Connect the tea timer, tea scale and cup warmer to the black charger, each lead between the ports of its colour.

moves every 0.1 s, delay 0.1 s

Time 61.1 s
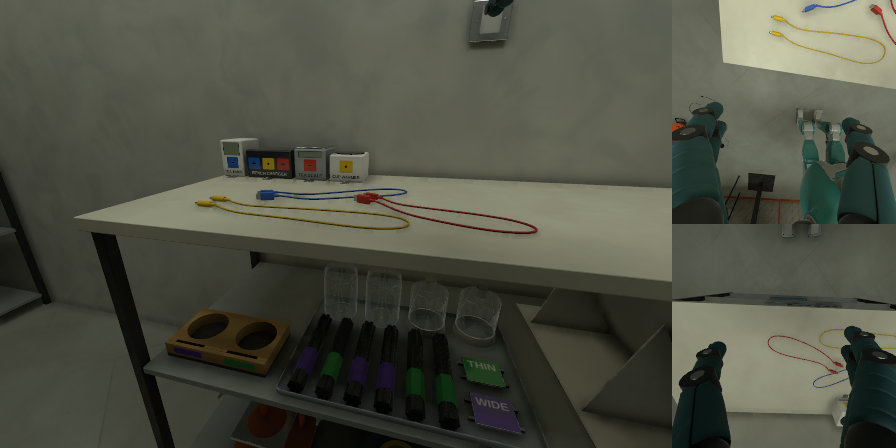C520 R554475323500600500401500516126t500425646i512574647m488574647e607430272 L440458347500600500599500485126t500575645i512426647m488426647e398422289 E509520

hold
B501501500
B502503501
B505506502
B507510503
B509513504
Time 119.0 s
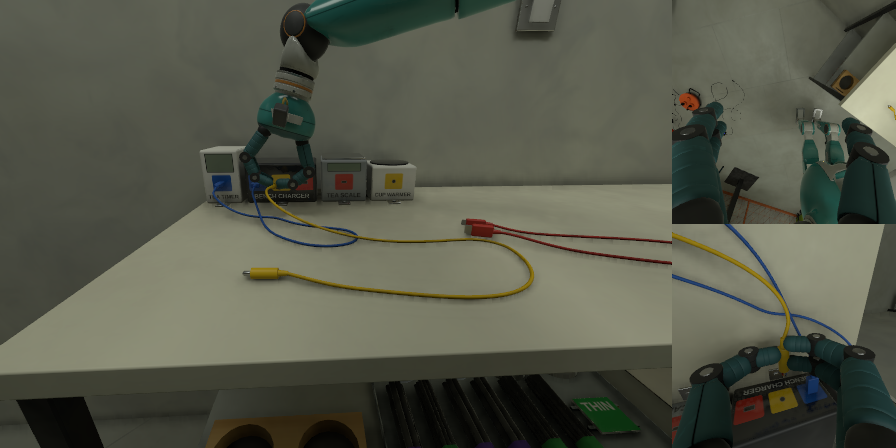C520 R473529370473596496404473493003t500489629i512508630m488510630e556459341 L374458272500600500582500557126t500575645i512426647m488426647e384422201 E466520

R499506515
R499501508
hold
R500500500
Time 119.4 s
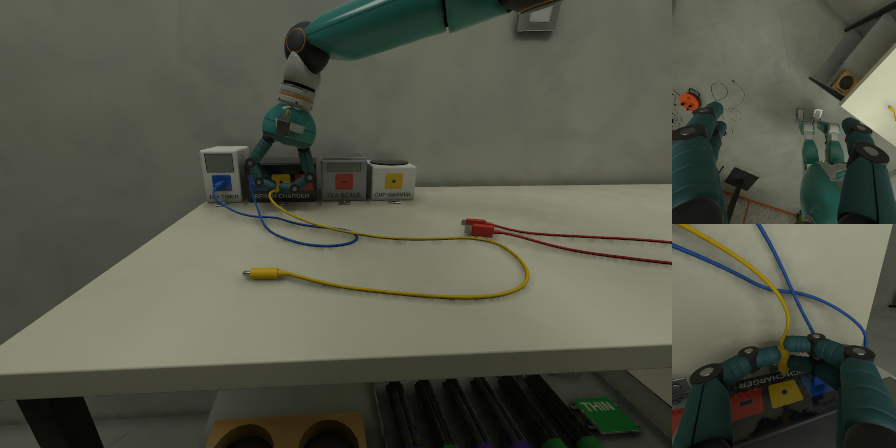C520 R472532376472596496404472494003t500489629i512508630m488510630e553463342 L374458272500600500582500557126t500575645i512426647m488426647e384422201 E466520

hold
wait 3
R500500505
R501500510501499500500
R500501511
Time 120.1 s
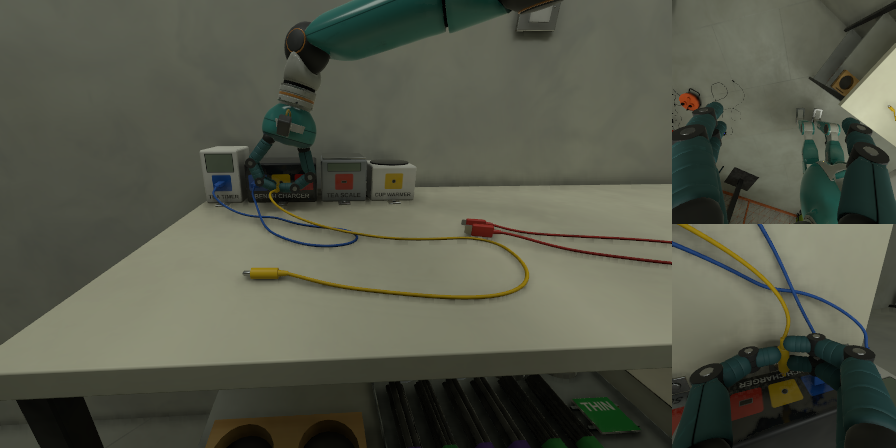C520 R472532377472596497404472494003t500489629i512508630m488510630e552463342 L374458272500600500582500557126t500575645i512426647m488426647e384422201 E466520

R500501509
R500500505
hold
hold
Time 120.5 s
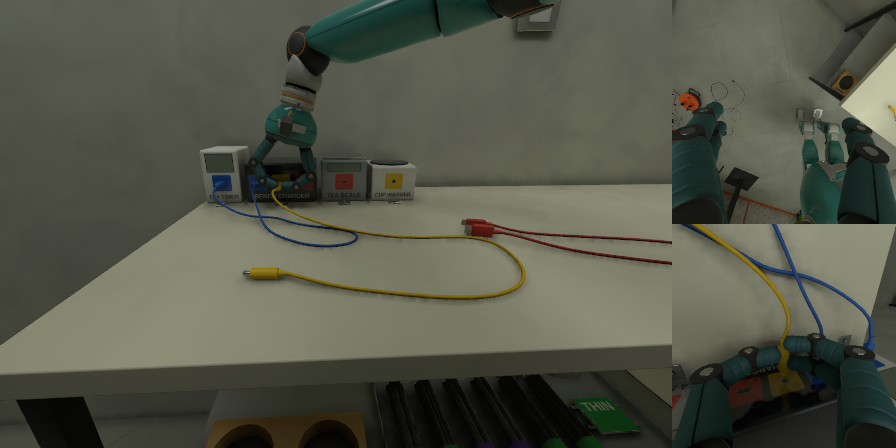C520 R473532381472596497404472493003t500489629i512508630m488510630e551464342 L374458272500600500582500557126t500575645i512426647m488426647e384422201 E466520

R500500502
R499500504
R499500504
R500500505
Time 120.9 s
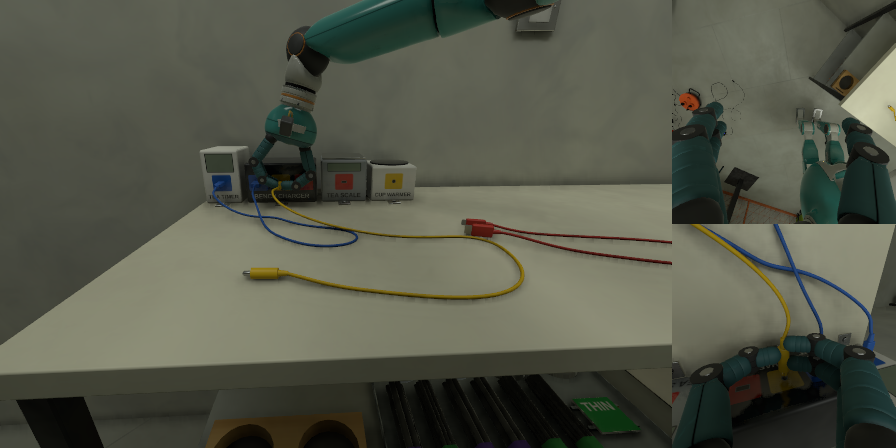C520 R472532382472596497404472493003t500489629i512508630m488510630e550464342 L374458272500600500582500557126t500575645i512426647m488426647e384422201 E466520

R500499505
R500499506
R500500508
R501500509
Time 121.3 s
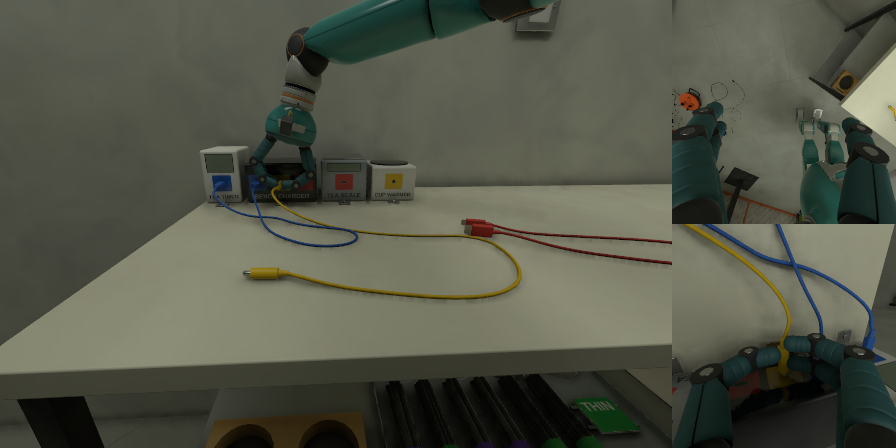C520 R472532383472596497404472492003t500488629i512508630m488510630e549464342 L374458272500600500582500557126t500575645i512426647m488426647e384422202 E466520

R501499510
R501499511501500500500
hold
hold
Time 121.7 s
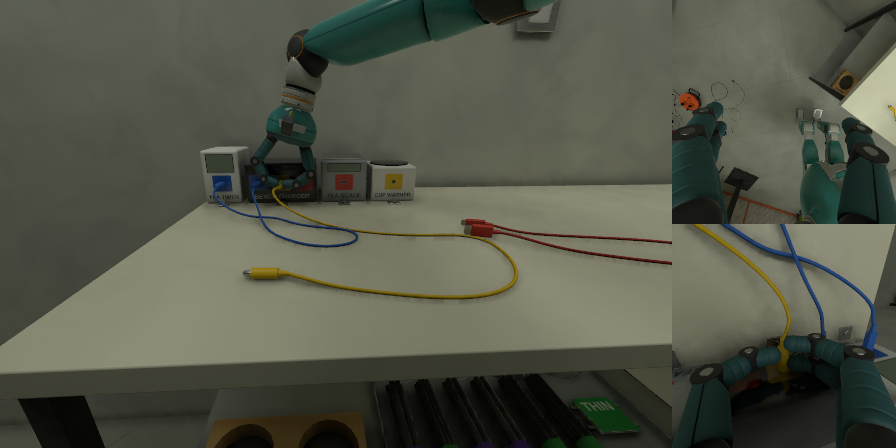C520 R472532385473596496404472492003t500488629i512508630m488510630e547465342 L374458272500600500582500557126t500575645i512426647m488426647e384422202 E466520

R501500504
R501500502e501495500
R501500501
R500500500
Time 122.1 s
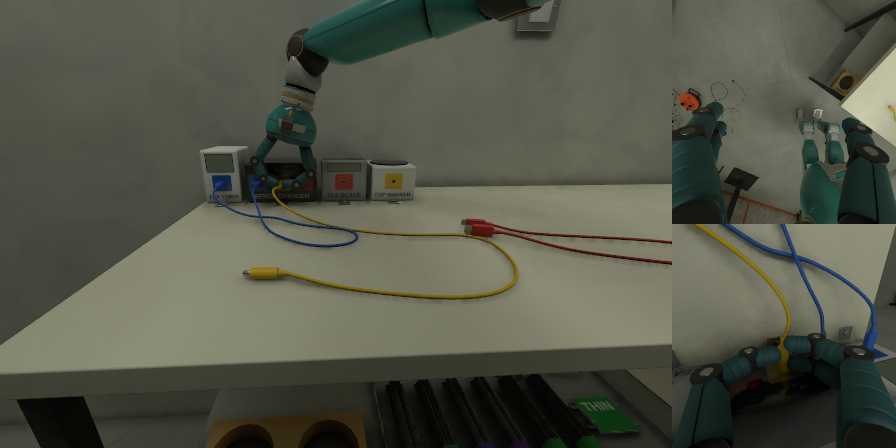C520 R472532385472596497404472492003t500488629i512508630m488510630e547464342 L374458272500600500582500557126t500575645i512426647m488426647e384422201 E466520

R500500500
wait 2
Rt500513491i500490494m500488493
R500500501t500506496i500497498m500495497
Rt500498499i500505500m500503499
Rt500495501i500508501m500506501
Rt500495501i500508501m500506500
Rt500495501
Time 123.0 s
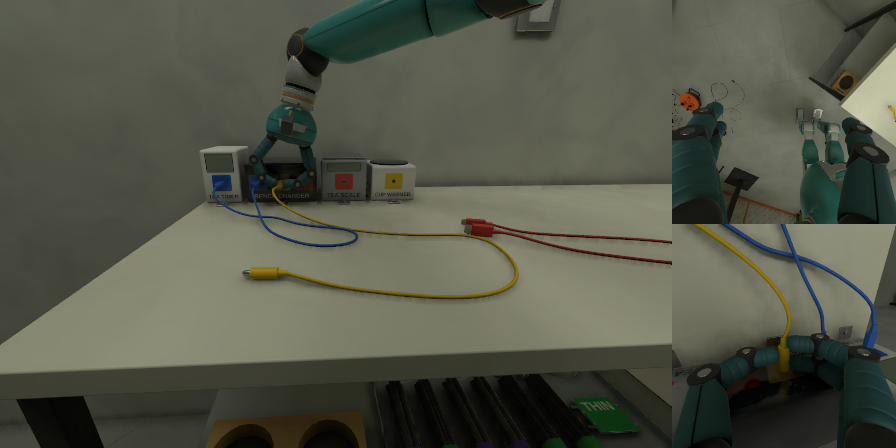C520 R472532385472596497404472492010t500486629i512512630m488513630e547464342 L374458272500600500582500557126t500575645i512426647m488426647e384422201 E466520

Rt500498500i500502500m500502500
Rm500499500
R500499499t500501500m500499500
R500492498
R500485495500499498500t500499500i500502500m500502500
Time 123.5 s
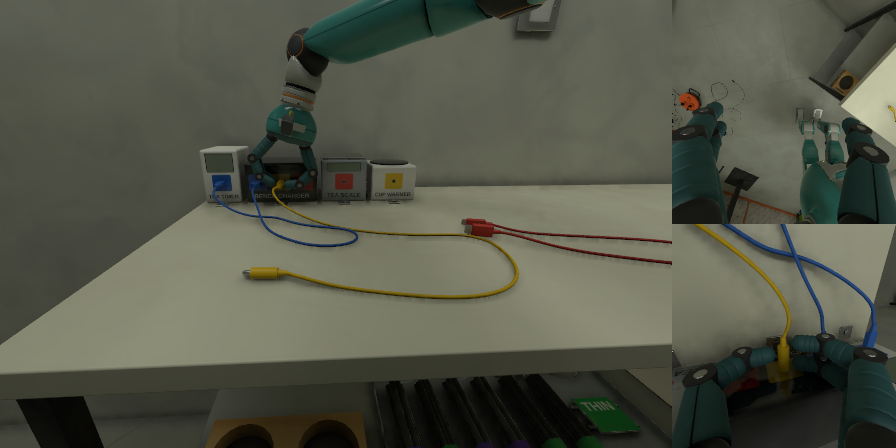C520 R472532385472596497404472492016t500483629i512516631m488515630e547464342 L374458272500600500582500557126t500575645i512426647m488426647e384422201 E466520

R500480488501495494500
R500480480501491489500
R499482472503485486500
R499486466504480485500
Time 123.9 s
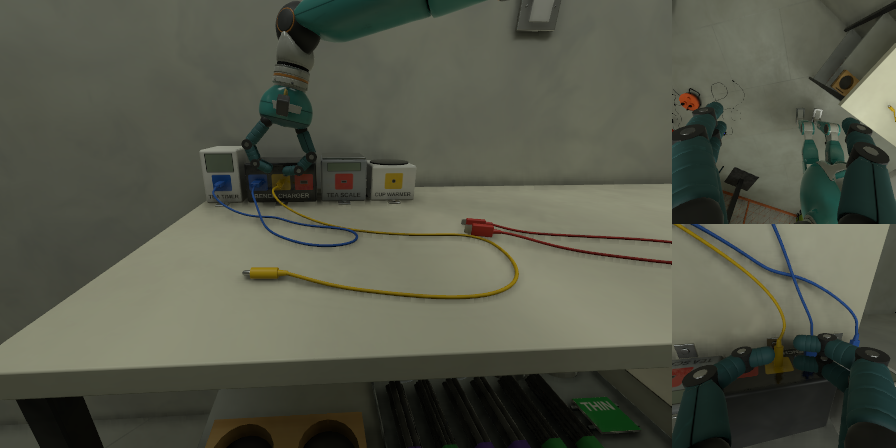C520 R472524380481598497403481485018t500482629i512517631m488517630e546459341 L374458272500600500582500557126t500575645i512426647m488426647e384422201 E466520

R502489463504477488500
R504494463502474492500e503488498 Le500500500
R504498463501472496500e509490498
R504499463500471499500
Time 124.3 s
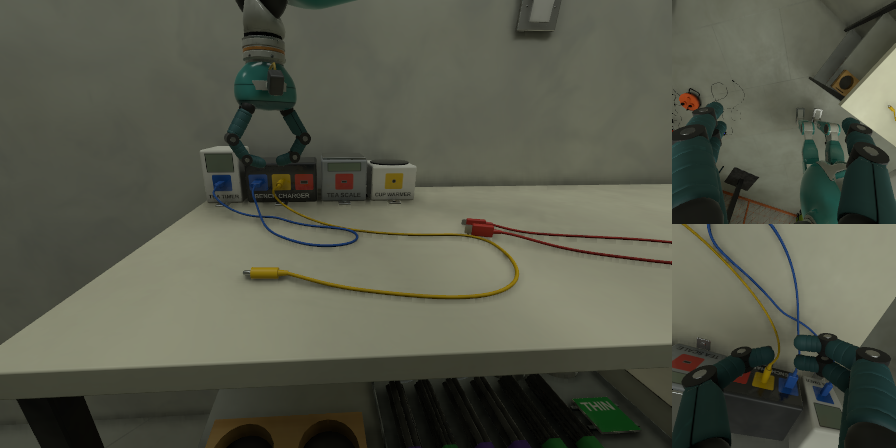C520 R474519364499600500412499452019t500482629i512518631m488517631e545453341 L374458272500600500582500557126t500575645i512426647m488426647e384422201 E466520

R504499463499471500500
R504500463499471500500
R504500463500472500500
R505500463499472500500e505496499
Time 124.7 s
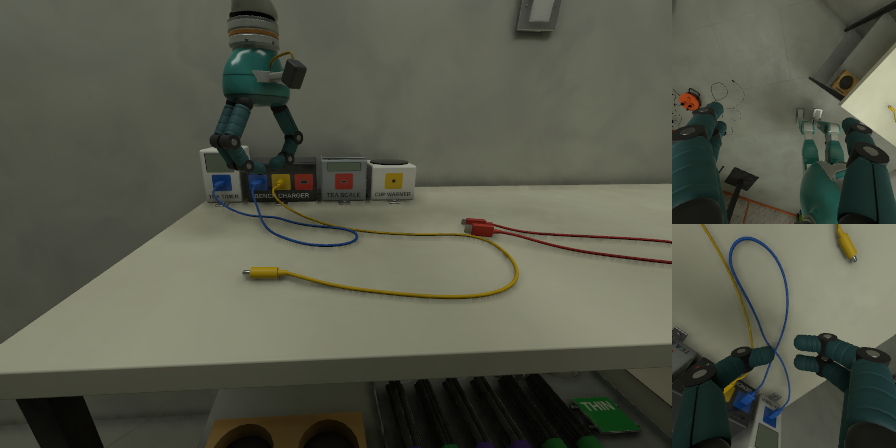C520 R475519348500600500441500419019t500482629i512518631m488517631e550451340 L374458272500600500582500557126t500575645i512426647m488426647e384422201 E466520

R504500463499471500500e503496499
R504502462499472500500e500497499
R505507463499476499500
R505513466500480499500
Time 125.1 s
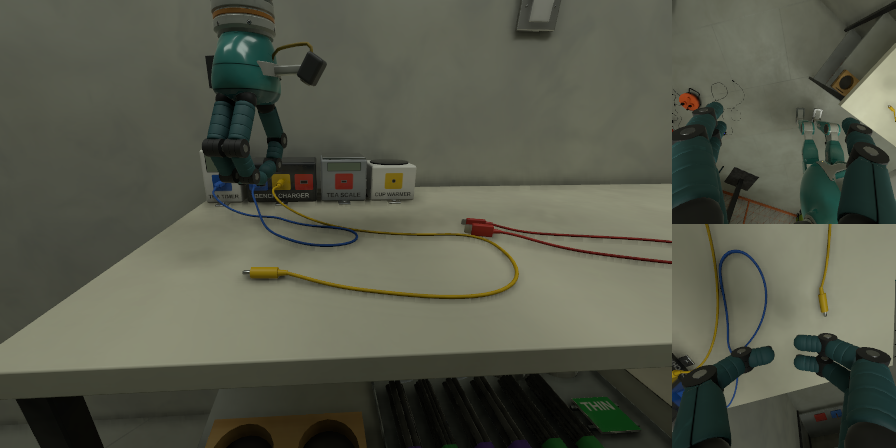C520 R477519332500600500481500402019t500482629i512518631m488517631e551449340 L374458272500600500582500557126t500575645i512426647m488426647e384422202 E466520

R503519471500486500500
R502522477499493500500
R502519485
R501513491
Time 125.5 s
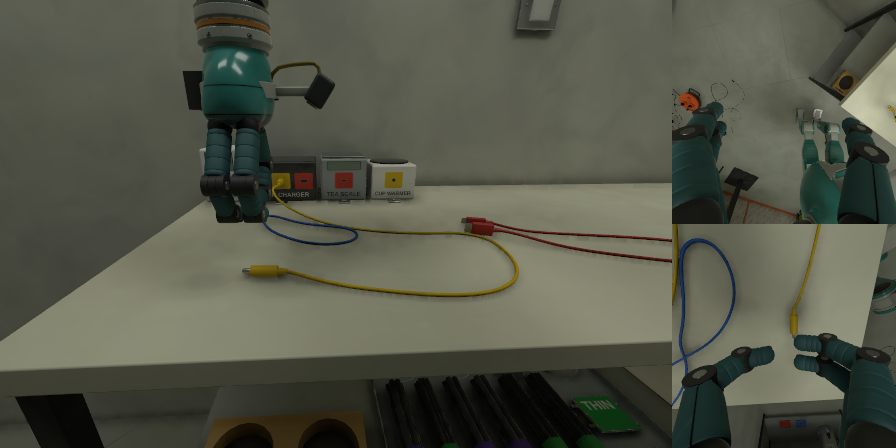C520 R479526319500600500502500400019t500482629i512518631m488517631e549452341 L374457272500600500582500557126t500575645i512426647m488426647e384422202 E466520

R501507495
hold
hold
hold
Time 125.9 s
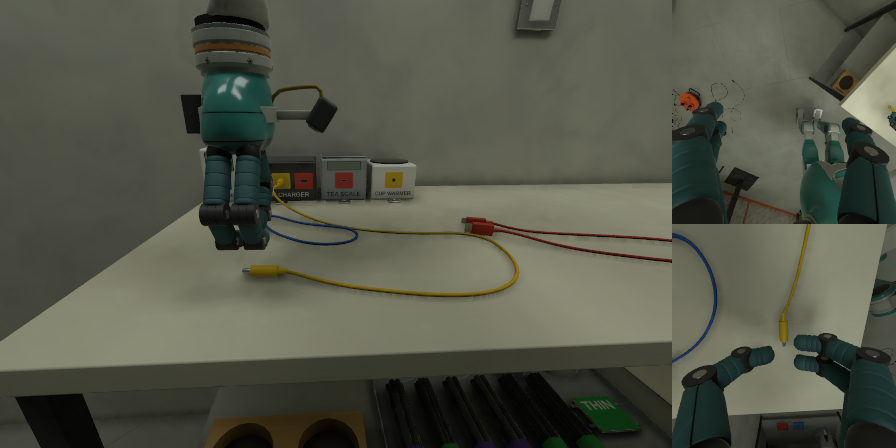C520 R479530316500600500502500400019t500482629i512518631m488517631e548454341 L374457272500600500582500557126t500575645i512426647m488426647e384422202 E466520

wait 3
R504506500
R507512500500501500500
R509515500500502500500
R508514500500502500500
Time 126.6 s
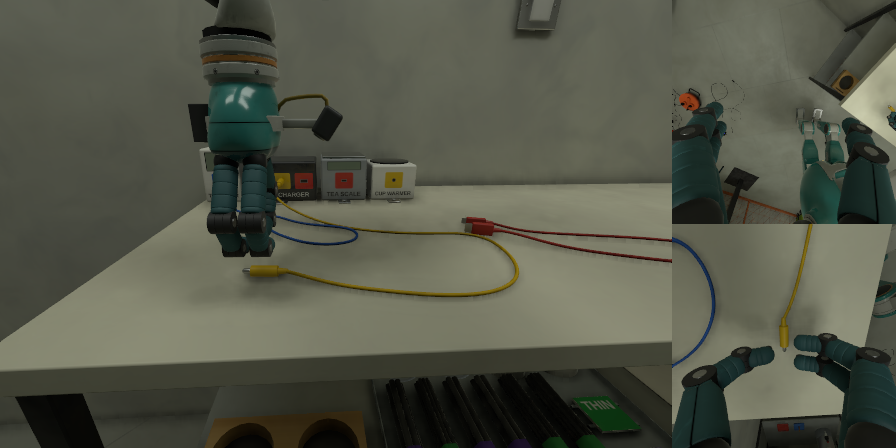C520 R481532316500600500502500400019t500482629i512518631m488517631e549455341 L374457272500600500582500557126t500575645i512426647m488426647e384422202 E466520

R506514500
R502513500
R500511500
R500508500
